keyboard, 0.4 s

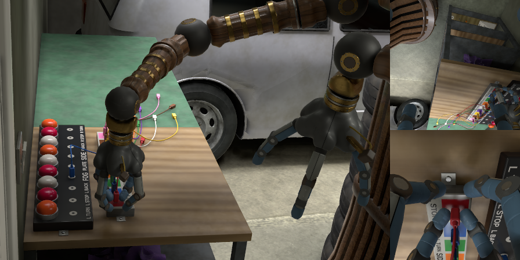R -124 836 1343, -1 100 5, -84 -4 54, 37, tips 0 -30 179, 30 0 179, -4 27 178, -25 4 177. L 287 563 1050, -9 98 19, -35 15 -93, 195, tips 0 110 179, 110 0 179, 0 -110 179, -110 0 179. Base. Camera 885, 4 42 91, 100 -10 0

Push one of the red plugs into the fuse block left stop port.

R> z6 middle 5 3 1 ring -4 -3 2
